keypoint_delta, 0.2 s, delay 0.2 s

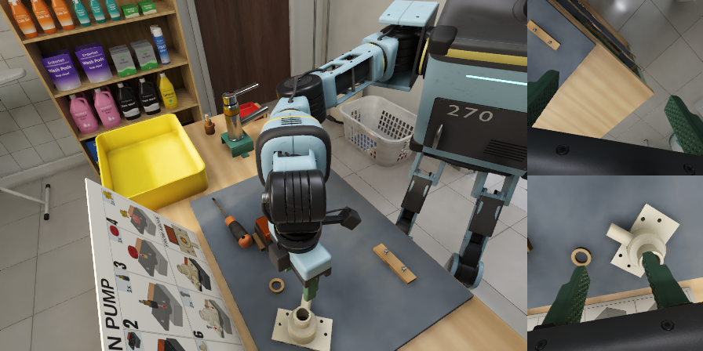R 22 501 291, 1 100 0, 46 0 -89, 56. L 430 261 306, 0 100 0, 84 0 -54, 110. Base. Camera 620, -5 66 75, 100 8 0

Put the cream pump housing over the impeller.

R504514457498500498498500498 L500500500 B500500500
